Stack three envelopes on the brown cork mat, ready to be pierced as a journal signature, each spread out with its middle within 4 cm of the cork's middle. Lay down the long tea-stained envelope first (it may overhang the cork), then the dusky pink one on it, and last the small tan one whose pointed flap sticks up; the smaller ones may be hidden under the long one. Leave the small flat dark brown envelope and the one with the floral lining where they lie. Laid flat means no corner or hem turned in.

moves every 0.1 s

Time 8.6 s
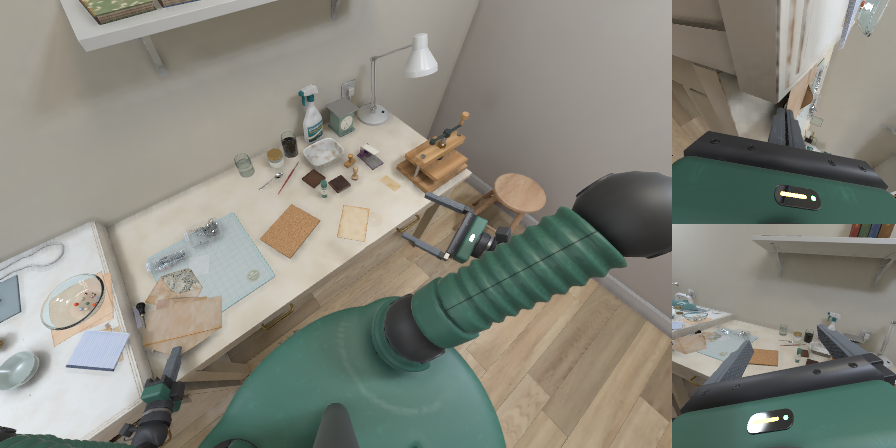C560 R552634335418507556551466579110e583556284 L381713263478542588490409541002e382609218

hold
hold
L501498499
L501497499
hold
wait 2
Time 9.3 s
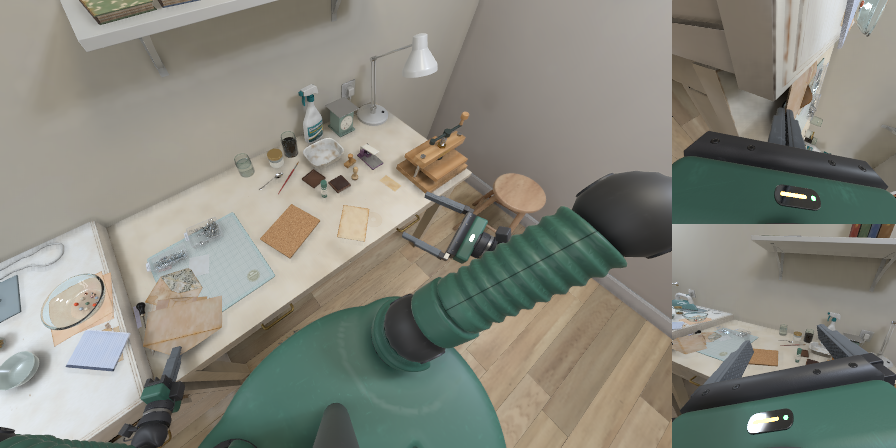C560 R552634335418507556551466579110e583556284 L381713262478542588490409541002e382609218

L502491502
L504482505
L505473508
L505467511
L504463516
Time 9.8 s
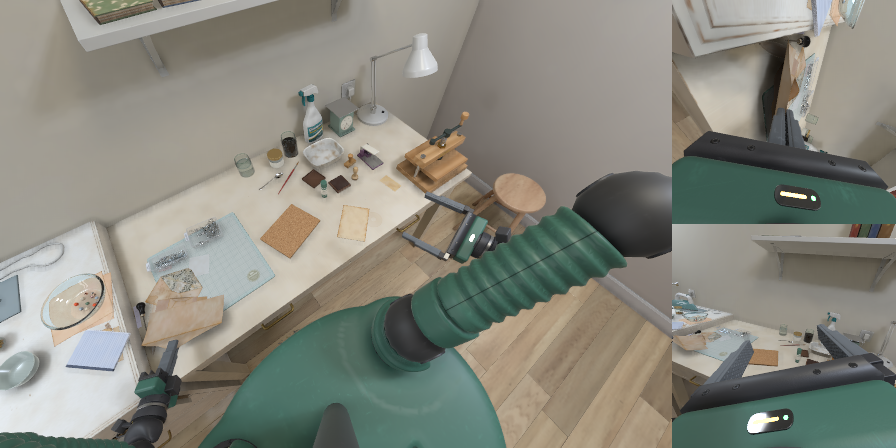C560 R552634335418507556551466579110e583556284 L383701267478543588490410541002e384598220

L503461520
L502460523501501500500e519458513
L501459524500502500500
L501457526500504500500
L504456527501506500500
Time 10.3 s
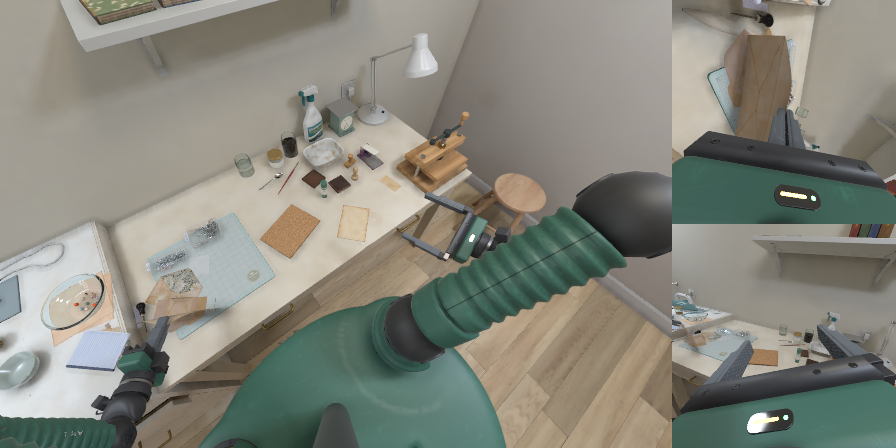C560 R552634335418507556551466579110e583556284 L383682278480543588491410542002e395575225

L511461532501507500500
L518469537500508500500
L526482540500509500500
L532493541500510501500
L534498541499510501500e514499523
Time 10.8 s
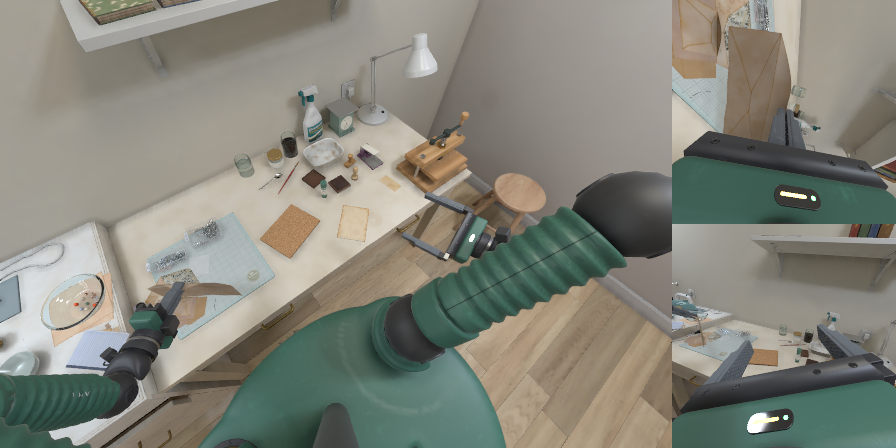C560 R552634335418507556551466579110e583556284 L394669299494543590498410543002e408563231

L535500541499509500500
L535500541499509500500
L535500541499509500500
L535500540499509500500
L535500540499509501500
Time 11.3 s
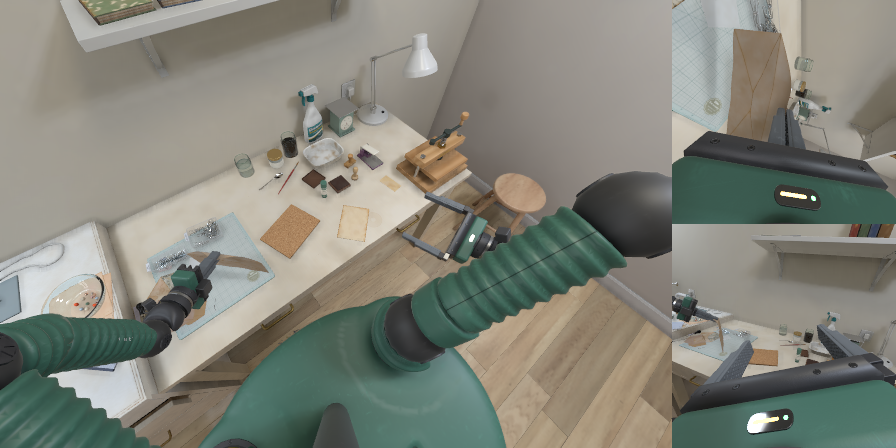C560 R552634335418507556551466579110e583556284 L415670324511545589506411545002e414564242

L534500540499510501500
L534500539499510500500
L534500539500509500500
L534500539500509500500e512511521
L534500540499509501500
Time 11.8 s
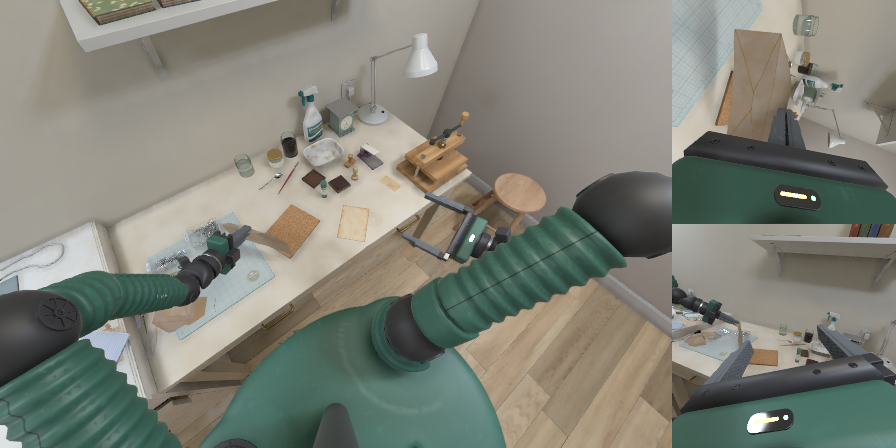C560 R552634335418507556551466579110e583556284 L434671347527546585514411544002e420569253

L534499540499509501500
L533499539499509500500
L533500539500509500500
L533500539500509501500
L532501539499509501500e512524522
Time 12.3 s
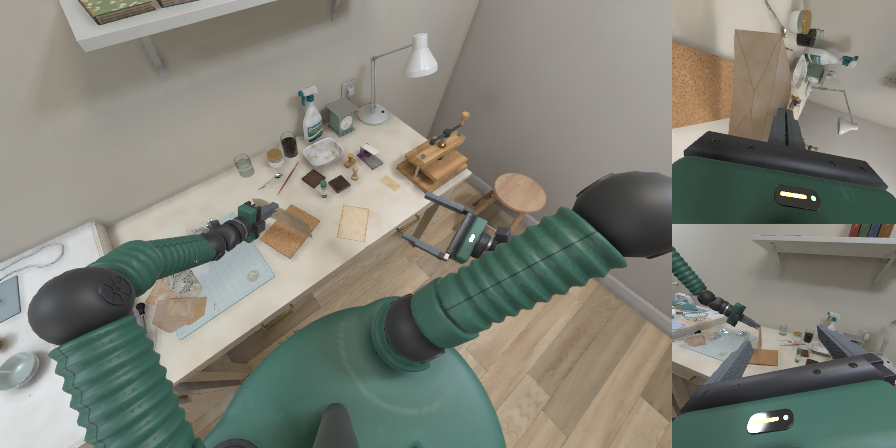C560 R552634335418507556551466579110e582556283 L452672369541548578522412542002e424578263

L529504534499508500500e514526522
L523510525500507500500
L508517507500504501500
L493522490500502500500
L484522477
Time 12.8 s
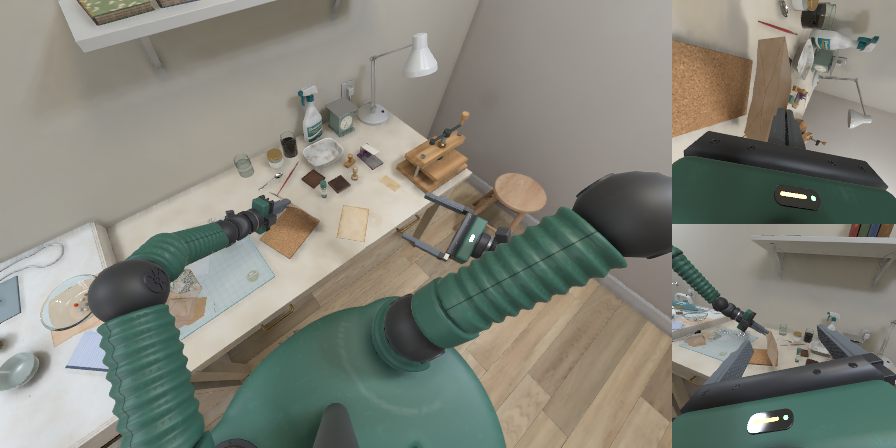C560 R551634334418507556551466579110e582556283 L458680375548548573526412541002e426590270

L481521471
L480520469
L481523470
L483527472
L485530475
